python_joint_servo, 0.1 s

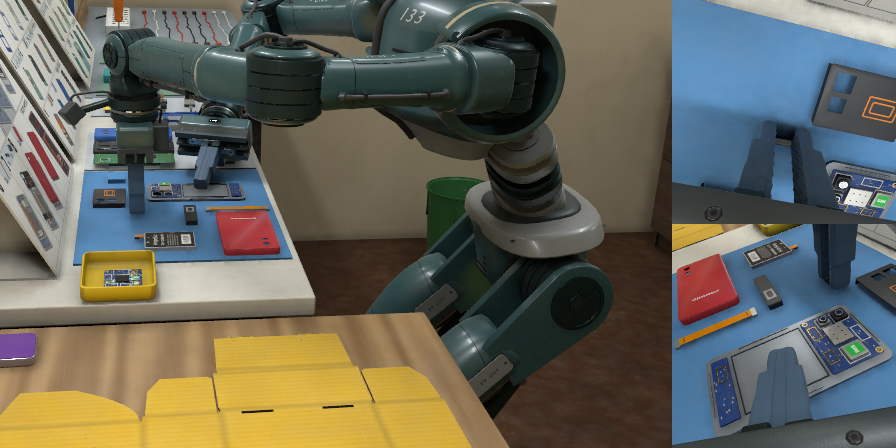R joints 81 51 -104 122 -111 11 4, 409 -5 18, 26 86 -43, 96 -29 1, 0. L joints 92 24 -94 84 -87 87 -120, 505 85 15, -1 0 -100, 0 -100 0, 14. Torso joints 254. Base. Camera 507 1454 487, -19 -92 -34, -98 19 5
right.servo_j([1.418, 0.885, -1.821, 2.130, -1.940, 0.193, 0.078])
right.gripper.move(0.000)
left.servo_j([1.614, 0.415, -1.645, 1.472, -1.518, 1.519, -2.090])
left.gripper.move(0.014)
torso.move(0.254)
base.move(0.000, 0.000, 0.000)

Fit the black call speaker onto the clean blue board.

right.servo_j([1.416, 0.874, -1.839, 2.115, -1.933, 0.216, 0.077])
left.servo_j([1.632, 0.395, -1.632, 1.465, -1.502, 1.541, -2.077])
left.gripper.move(0.012)
